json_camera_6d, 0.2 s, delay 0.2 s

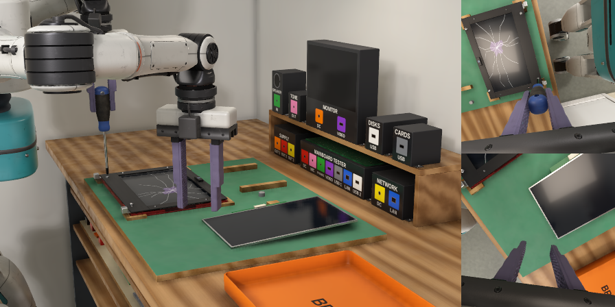R -54 83 1227, 2 97 26, 95 6 -30, 50. L -287 -108 1588, 2 97 25, -96 9 -27, 31. Base. Camera 489, -2 -97 -25
{"right": {"position": [-0.054, 0.083, 1.227], "rotation": [0.302, -0.251, 0.920, 0.953, 0.063, -0.295], "gripper": 0.050}, "left": {"position": [-0.287, -0.108, 1.588], "rotation": [0.281, 0.236, -0.930, -0.959, 0.090, -0.267], "gripper": 0.031}, "base": [0.000, 0.000, 0.000]}

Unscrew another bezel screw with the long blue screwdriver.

{"right": {"position": [-0.054, 0.083, 1.227], "rotation": [0.302, -0.251, 0.920, 0.953, 0.063, -0.295], "gripper": 0.050}, "left": {"position": [-0.286, -0.108, 1.588], "rotation": [-0.600, 0.213, -0.771, -0.800, -0.142, 0.583], "gripper": 0.000}, "base": [0.000, 0.000, 0.000]}
